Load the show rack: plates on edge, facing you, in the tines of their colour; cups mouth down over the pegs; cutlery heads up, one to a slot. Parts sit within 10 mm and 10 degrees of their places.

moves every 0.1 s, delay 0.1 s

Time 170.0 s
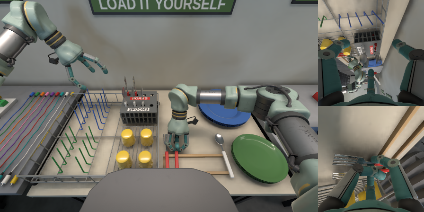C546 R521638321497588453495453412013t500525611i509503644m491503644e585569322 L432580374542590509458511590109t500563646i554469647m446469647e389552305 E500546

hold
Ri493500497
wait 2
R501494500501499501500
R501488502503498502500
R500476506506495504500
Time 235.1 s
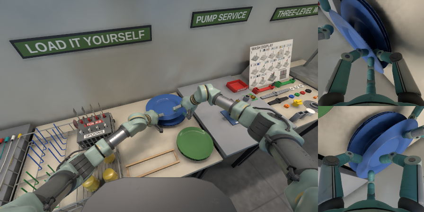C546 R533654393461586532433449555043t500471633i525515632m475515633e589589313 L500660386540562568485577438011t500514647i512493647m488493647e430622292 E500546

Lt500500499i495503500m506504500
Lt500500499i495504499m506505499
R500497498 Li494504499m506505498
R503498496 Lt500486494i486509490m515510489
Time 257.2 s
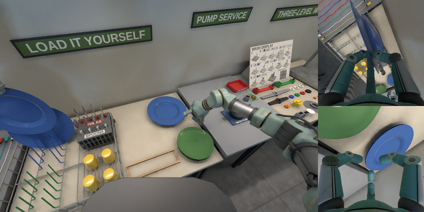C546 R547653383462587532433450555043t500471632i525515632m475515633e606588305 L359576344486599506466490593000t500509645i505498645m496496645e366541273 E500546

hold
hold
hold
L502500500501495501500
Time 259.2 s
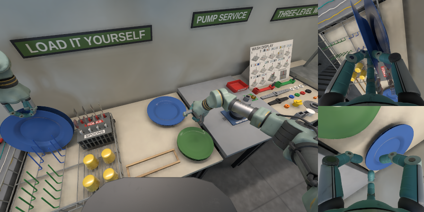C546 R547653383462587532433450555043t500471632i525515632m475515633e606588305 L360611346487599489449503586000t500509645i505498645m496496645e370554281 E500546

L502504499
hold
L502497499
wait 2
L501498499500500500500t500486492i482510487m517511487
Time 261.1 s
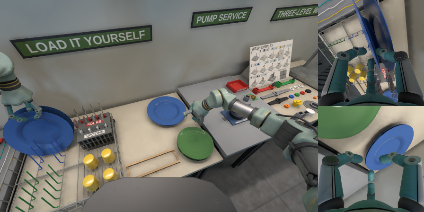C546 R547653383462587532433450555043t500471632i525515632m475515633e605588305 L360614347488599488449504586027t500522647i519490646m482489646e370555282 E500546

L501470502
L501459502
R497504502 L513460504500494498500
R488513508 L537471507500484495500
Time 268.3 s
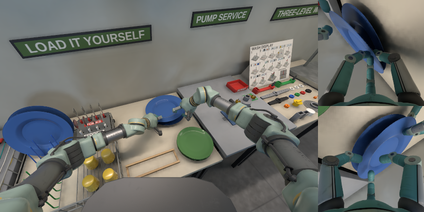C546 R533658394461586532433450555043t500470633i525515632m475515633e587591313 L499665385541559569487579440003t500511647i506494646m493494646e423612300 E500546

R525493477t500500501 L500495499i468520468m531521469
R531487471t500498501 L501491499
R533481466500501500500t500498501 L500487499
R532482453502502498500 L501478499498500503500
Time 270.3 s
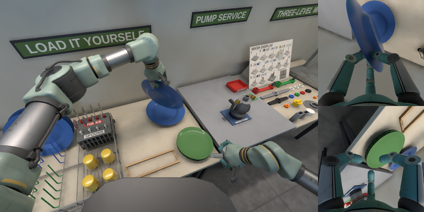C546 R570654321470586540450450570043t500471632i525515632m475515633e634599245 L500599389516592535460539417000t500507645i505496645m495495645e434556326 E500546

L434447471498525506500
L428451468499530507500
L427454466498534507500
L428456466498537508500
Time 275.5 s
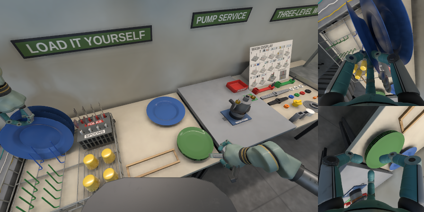C546 R571654322470587540449450570043t500471632i525515632m475515633e635599245 L362614338494599492454504589000t500508645i505496645m495495644e364553272 E500546

L501499499500500500500
hold
hold
L502499499t500478486i474516477m524516479
Lt500492496i490506494m509506494
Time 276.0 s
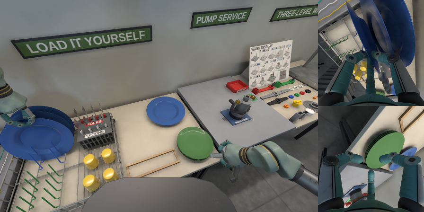C546 R571654322470587540449450570043t500471632i525515632m475515633e635599246 L362614338494599492454504589000t500508645i505496645m495495644e365553272 E500546

Lt500501500i501500500m499500500
Lt500502499i501499500m498499500
Lt500502499i502498500m498499500
L501498499t500502499i503498499m497498499
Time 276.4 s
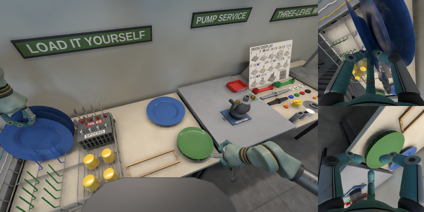C546 R571654322470587540449450570043t500471632i525515632m475515633e635599246 L362615339494599492454504589003t500511646i507496646m493494645e365553273 E500546

Lt500510500i511494500m491496501
Lt500512500m490496501
Lt500508500i508495501
Lt500502500i504498501m496498501
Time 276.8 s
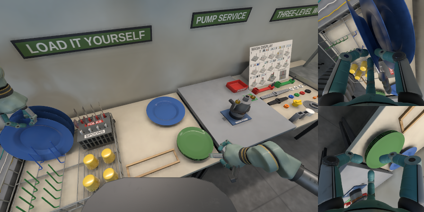C546 R571654322470587540449450570043t500471632i525515632m475515633e635599246 L362614339494599492454504589020t500521646i515491645m486491645e364553273 E500546

Lt500499501m498499501
hold
L500496500m499500500
L500487501t500499500m499500500
L500476502
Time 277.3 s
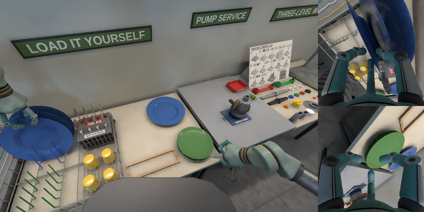C546 R571654322470587540449450570043t500471632i525515632m475515633e635599246 L362614339494599492454504589027t500523647i518489646m482489646e365553273 E500546

L502463502500499499500e504483506
L508457501500497498500
L530470497501489496500
L554489494501481493500
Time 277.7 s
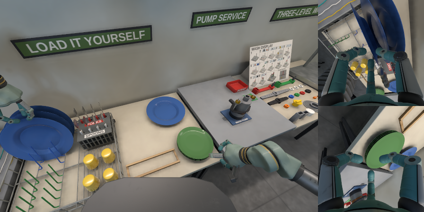C546 R571653322470587540449450570043t500471632i525515632m475515633e635599246 L362605340495600492453505588027t500522647i518490646m481489646e365549274 E500546

L572507493502473491500
L579517495503469491500
L582523497504466492500
L582526500506464492500
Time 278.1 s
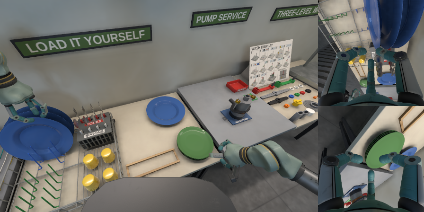C546 R570653322470587540449450570043t500471632i525515632m475515633e635599246 L382604339504600494433507574027t500522647i518490646m481489646e365547273 E500546

L582529503508462492500
L581531505509461492500
L580532507510461491500
L578534510511462489500e514515525
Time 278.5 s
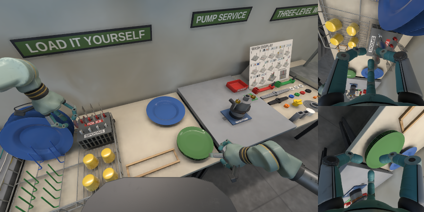C546 R570653322470587540449450570043t500471632i525515632m475515633e635599246 L408613340512599506409508542027t500522647i518490646m481489646e366550276 E500546

L576536512512463486500e517518528
L575537514513464483500e519524529
L574539517512465479500e521535528
L573541519512467476500
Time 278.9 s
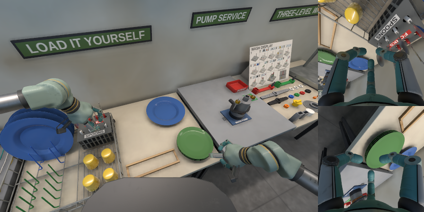C546 R570654322470586540449450570043t500471632i525515632m475515633e635599246 L433626345518595524402518503027t500522647i518490646m481489646e371556284 E500546

L571542521511468473500
L570543523510470471500
L568545525508471470500
L567546526507471470500
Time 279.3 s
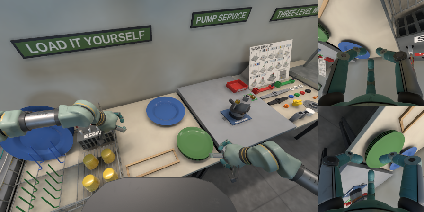C546 R570654322470587540449450570043t500471632i525515632m475515633e635599246 L456639353530584544415545473027t500522647i518490646m481489646e379572293 E500546

L565547528506472472500
L564548530505472474500
L561547532504473477500
L557546533503474480500
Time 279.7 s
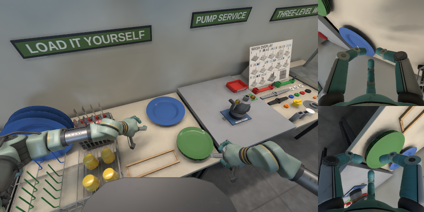C546 R570654322470587540449450570043t500471632i525515632m475515633e635599246 L478653362539570560445570455027t500522647i518490646m481489646e395598295 E500546

L546540532502478486500e571552495
L533533529501484491500e560533499
L518520521501490495500e539517502
hold
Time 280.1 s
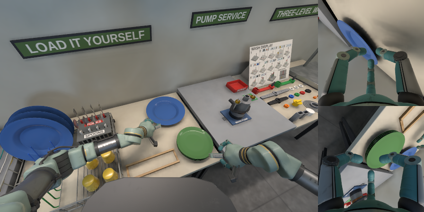C546 R570654322470586540449450570043t500471632i525515632m475515633e634599246 L494665372536562570469579447027t500522647i518490646m481489646e416617293 E500546

L500504504
hold
hold
hold
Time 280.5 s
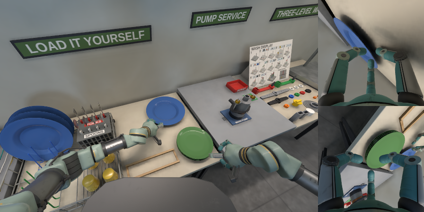C546 R570654322470586540449450570043t500471632i525515632m475515633e634599246 L497669376534560573475580445027t500522647i518490646m481489646e421619293 E500546

hold
hold
L497499500
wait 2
L498499500
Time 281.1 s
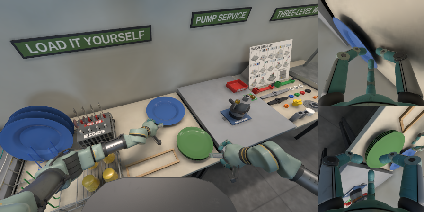C546 R570654322470586540449450570043t500471632i525515632m475515633e634599246 L496669377533560573475580445027t500522647i518490646m481489646e421619293 E500546

hold
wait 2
L503498507
L507498515500499500500
L510498520
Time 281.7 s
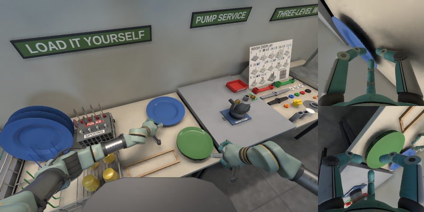C546 R570654322470586540449450570043t500471632i525515632m475515633e634599246 L496670377533560573475580445027t500522647i518490646m481489646e421618293 E500546

L509498519
L507498517
L506498513
L503498508
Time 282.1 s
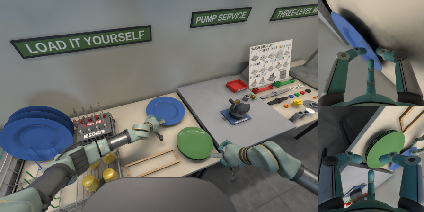C546 R570654322470586540450450570043t500471632i525515632m475515633e634599245 L499669384533560573475580445027t500522647i518490646m481489646e427617297 E500546

hold
L500498501
hold
hold
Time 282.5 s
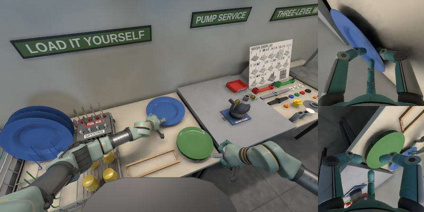C546 R570654322470586540449450570043t500471632i525515632m475515633e634599245 L500669386533560573475580445027t500522647i518490646m481489646e429616299 E500546

hold
hold
hold
L500498498
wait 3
L499500498t500495500i497502500m503502500
Li496502500m504502500
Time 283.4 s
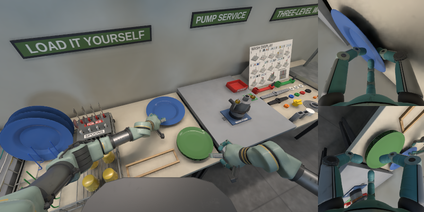C546 R570654322470586540449450570043t500471632i525515632m475515633e634599245 L501669386533560573475580445027t500522647i518490646m481489646e429616299 E500546

L498501497t500499500i496502500m504502500
L498501497i496502500m504502500
L498502497i496502500m504503500
L498502497i496502500m504503500
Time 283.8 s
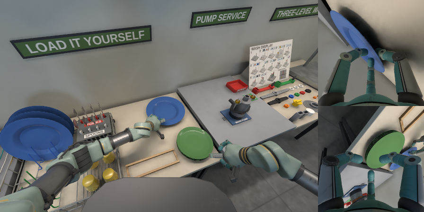C546 R570654322470586540449450570043t500471632i525515632m475515633e634599245 L500670385533560573475580445019t500520647i514492647m486492647e429616298 E500546

Li496503500m504503500
L498500498i496503500m505502500
Li496503500m505502500
Li495503500m505503500
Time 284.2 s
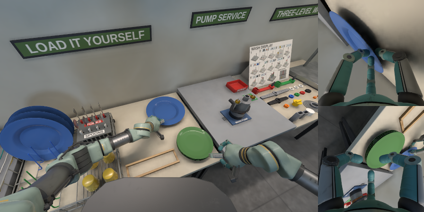C546 R570654322470586540449450570043t500471632i525515632m475515633e634599246 L500671385533560573476580445012t500520647i510494647m491494647e429617298 E500546

L499500499i494504499m505504499
Lt500495498i494504496m505504496
L499499499t500484493i483511487m517511487
L499497499t500475487i472518475m529517475
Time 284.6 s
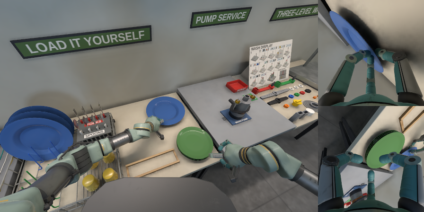C546 R570654322470586540449450570043t500471632i525515632m475515633e634599246 L500670385533560573476580445005t500517646i506495647m494496647e429617298 E500546

L499494498t500472482i466521465m535521465
L499489498499500501500m534520466
L500479500497500502500e496485513
L501468502494500503500
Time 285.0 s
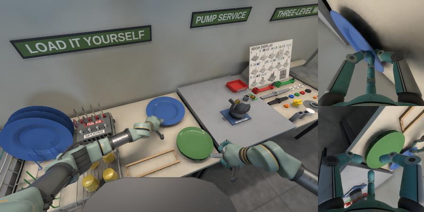C546 R570654322470586540450450570043t500471632i525515632m475515633e634599245 L500669385532560573475580445000t500514645i505498645m496498645e428617298 E500546

L502458504491500504500m533518467
L502452504489500505500i467518467
L502449504488501506500
L502447503487501506500
